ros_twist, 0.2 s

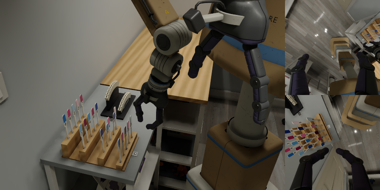R 315 -144 225, 13 -21 -97, -29 93 -24, 18, tips 0 -18 146, 0 17 146. L 369 181 536, 0 0 -100, 0 -100 0, 126, tips 0 75 146, 0 -74 147. Base. Camera 672 441 770, -43 -72 -54, -87 50 2

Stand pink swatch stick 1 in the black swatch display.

right_twist: {linear: {x: 0.000, y: -0.177, z: -0.030}, angular: {x: 0.18, y: 0.00, z: 0.35}}
right_gripper: {position: 0.019}
right_thumb: {thumb_x: 0.000, thumb_y: 0.000, thumb_z: 0.000}
right_index: {index_x: 0.000, index_y: 0.000, index_z: 0.000}
left_twist: {linear: {x: 0.000, y: 0.002, z: 0.000}, angular: {x: 0.00, y: 0.00, z: 0.00}}
left_gripper: {position: 0.126}
left_thumb: {thumb_x: 0.000, thumb_y: 0.000, thumb_z: 0.000}
left_index: {index_x: 0.000, index_y: 0.000, index_z: 0.000}
cmd_vel: {linear: {x: 0.000, y: 0.000}, angular: {z: 0.00}}
